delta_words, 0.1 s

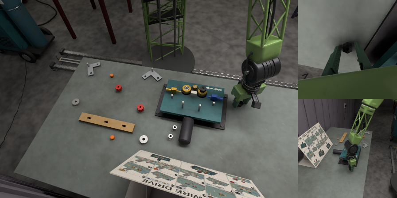R 323 788 451, 0 100 0, -95 0 -32, 40. Base. Camera 1648, -8 84 54, 100 10 0

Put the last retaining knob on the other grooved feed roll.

R right 0 tipaway 0 close 25 B500500500
